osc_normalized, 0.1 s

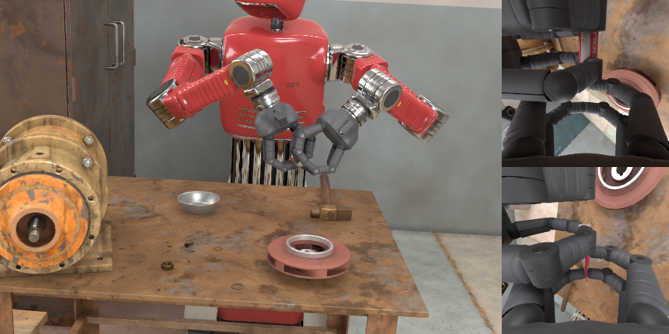R 693 59 174, 4 48 -88, 27 -85 -45, 4, tips 18 -9 130, 18 11 130, -18 9 131, -18 -7 131. L 759 60 195, 30 -68 -67, 4 71 -71, 4, tips 20 12 130, 18 -8 131, -18 -5 129, -18 5 129. Camera 2022 -14 561, -96 -2 -28, -4 100 5

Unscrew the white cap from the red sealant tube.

[-0.001, -0.002, 0.004, -0.013, 0.003, 0.003, 1.00, 0.000, 0.000, 0.000, 0.000, 0.000, 0.000, 0.000, 0.000, 0.000, 0.000, 0.000, 0.000, 0.002, 0.002, 0.004, 0.013, 0.012, 0.003, 1.00, 0.000, 0.000, 0.000, 0.000, 0.000, 0.000, 0.000, 0.000, 0.000, 0.000, 0.000, 0.000]
